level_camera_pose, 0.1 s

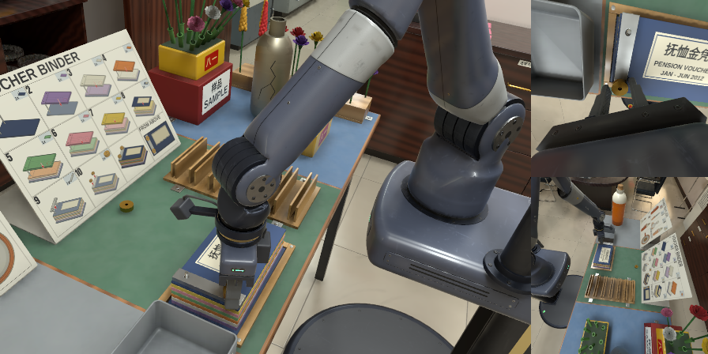R 11 541 457, -1 100 1, -4 -1 100, 35. Base. Camera 621, 7 58 81, 99 -11 0
R503635364499600501496499600035 B500500500

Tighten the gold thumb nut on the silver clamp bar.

R503635364499600501468499595035
